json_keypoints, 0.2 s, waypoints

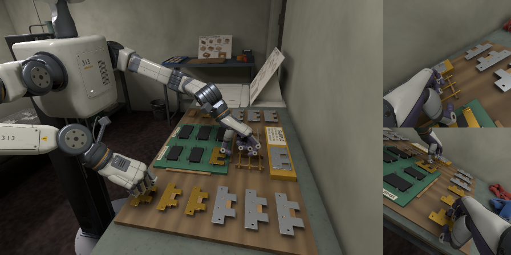R 399 -294 884, -2 24 -97, 100 5 -1, 13, tips 17 27 107, 17 67 108, 6 44 74, -10 40 66, -21 39 60. L 668 -114 891, 3 -25 -97, -100 7 -5, 32, tips 15 -15 108, 16 -79 109, 6 -43 74, -10 -41 65, -21 -40 59. Base. Camera 669 -704 1296, -23 86 -45, 97 22 -6
{"right": {"points": [401.3, -323.0, 1000.3, 382.4, -294.6, 884.1, 415.6, -292.8, 883.8], "thumb": [16.9, 27.0, 106.8], "index": [17.4, 66.8, 108.0], "middle": [5.9, 43.8, 73.8], "ring": [-10.2, 40.2, 65.8], "little": [-21.2, 39.0, 59.8]}, "left": {"points": [663.7, -84.7, 1007.0, 641.9, -112.7, 889.5, 693.3, -116.3, 892.2], "thumb": [15.3, -14.6, 108.4], "index": [15.5, -79.3, 108.8], "middle": [6.1, -43.3, 74.2], "ring": [-10.0, -40.8, 65.0], "little": [-21.3, -39.6, 58.5]}, "base": [0.0, 0.0, 0.000]}

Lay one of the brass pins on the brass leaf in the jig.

{"right": {"points": [401.1, -320.5, 1001.6, 382.2, -293.5, 885.0, 415.5, -291.8, 884.8], "index": [16.8, 66.1, 108.2], "middle": [5.8, 43.5, 74.6], "ring": [-10.4, 40.4, 66.5], "little": [-21.2, 39.7, 59.4]}, "left": {"points": [663.9, -84.2, 1004.8, 642.6, -112.3, 887.2, 694.4, -115.9, 890.2], "thumb": [14.4, -14.1, 109.0], "index": [15.4, -79.4, 108.7], "middle": [6.1, -43.3, 74.4], "ring": [-10.0, -39.8, 66.0], "little": [-21.3, -38.6, 59.5]}, "base": [0.0, 0.6, 0.000]}
